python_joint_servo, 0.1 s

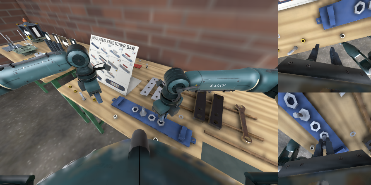R joints 88 39 -92 128 -93 88 -122, 326 -108 71, 0 0 -100, 52 -85 0, 10. L joints 83 51 -78 116 89 -98 5, 407 198 110, 0 0 -100, -86 -52 0, 36. Torso joints 374. Base. Head 0 46. Camera 110 0 453, 70 0 -72, 0 -100 0
right.servo_j([1.539, 0.675, -1.611, 2.237, -1.626, 1.542, -2.126])
right.gripper.move(0.010)
left.servo_j([1.451, 0.891, -1.363, 2.019, 1.553, -1.703, 0.091])
left.gripper.move(0.036)
torso.move(0.374)
base.move(0.000, 0.000, 0.000)
head.move(0.002, 0.801)

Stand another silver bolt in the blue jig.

right.servo_j([1.540, 0.675, -1.610, 2.237, -1.624, 1.544, -2.126])
right.gripper.move(0.000)
left.servo_j([1.439, 0.968, -1.355, 1.921, 1.534, -1.701, -0.173])
